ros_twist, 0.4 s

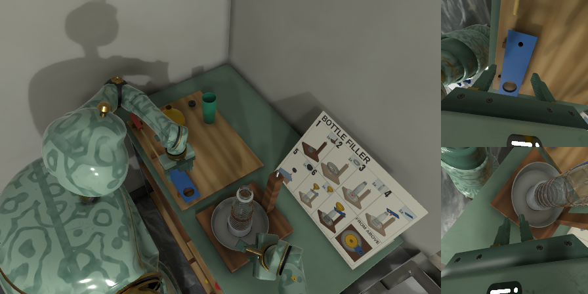R 394 -193 915, -2 46 -89, 59 72 36, 20. L 355 180 869, -1 -1 -100, 100 0 -1, 74. Base. Camera 132 -391 1845, 34 49 -80, 84 -54 2

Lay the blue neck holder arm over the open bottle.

right_twist: {linear: {x: 0.000, y: 0.000, z: 0.000}, angular: {x: 0.00, y: 0.00, z: 0.00}}
right_gripper: {position: 0.020}
left_twist: {linear: {x: 0.003, y: 0.002, z: -0.072}, angular: {x: 0.00, y: 0.01, z: -0.02}}
left_gripper: {position: 0.074}
cmd_vel: {linear: {x: 0.000, y: 0.000}, angular: {z: 0.000}}
